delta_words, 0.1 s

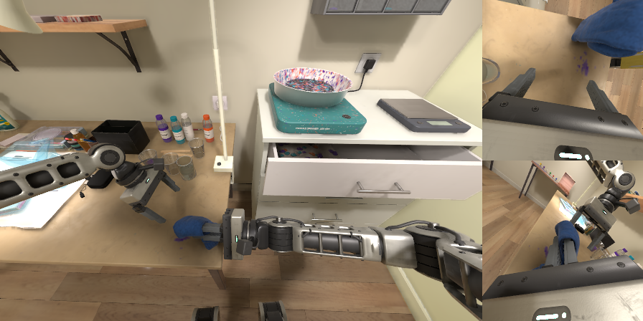R -112 423 173, -99 10 9, -2 -78 62, 7. L -226 443 268, 42 90 -4, -10 0 -100, 100. Base. Camera 1274, 0 70 72, 100 0 0

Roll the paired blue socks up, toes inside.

R right 2 down 26 away 19 tipaway 9 ccw 1 tipright 1 close 1 L right 0
